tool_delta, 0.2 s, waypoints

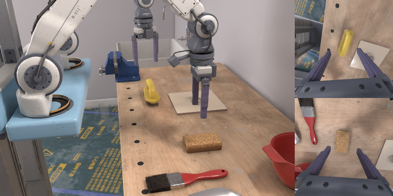R 140 382 778, 0 100 0, -11 0 99, 80. L -19 342 1151, 0 100 1, 88 0 48, 80. Camera 519, -2 41 91, 100 4 0

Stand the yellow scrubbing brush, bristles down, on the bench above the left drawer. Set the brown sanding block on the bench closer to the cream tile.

R489495546500499500500 L481506542500499534500
